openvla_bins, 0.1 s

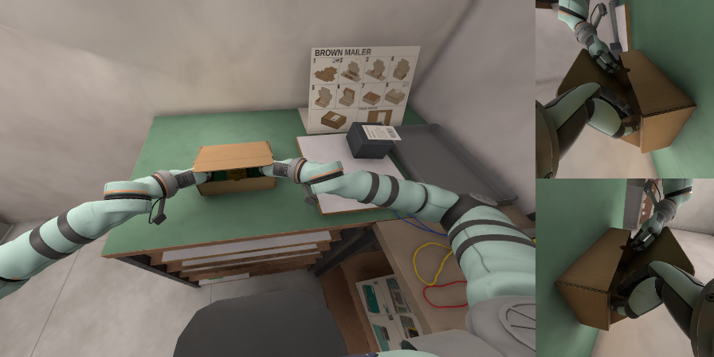R 0 -42 549, -20 -28 94, -97 -5 -22, 18, tips 11 20 104, 18 50 105, 4 51 104. L -186 -22 527, -6 -29 96, -97 25 1, 13, tips 13 -22 104, 17 -44 104, 4 -52 103. Base. Head -8 44. Camera 502, 2 -60 -80

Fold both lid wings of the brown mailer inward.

129 129 126 128 128 128 76 128 126 128 128 130 128 128 131 128 128 129 126 128 128 128 57 128 131 128 128 122 128 128 125 129 128 128 128 128 128
